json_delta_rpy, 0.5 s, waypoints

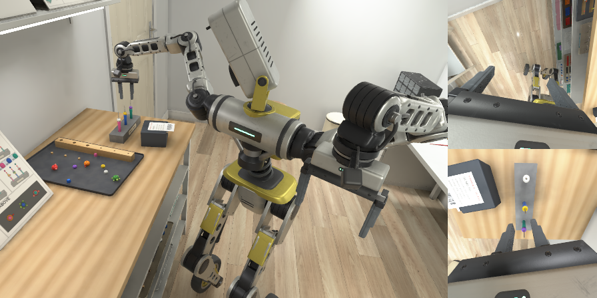R 12 -681 177, 0 -1 -100, 69 -73 0, 34. L 384 348 374, 0 0 -100, 0 -100 0, 110. Base. Camera 859 404 742, -72 -46 -52, -58 81 10

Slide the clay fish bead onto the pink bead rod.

{"right": {"position": {"x": 159.6, "y": 87.1, "z": -45.7}, "rotation": {"roll": 0.0, "pitch": -0.1, "yaw": 1.0}}, "left": {"position": {"x": 0.0, "y": -0.1, "z": 0.2}}, "base": {"forward": -0.2, "left": 0.0, "turn_left": 0.0}}
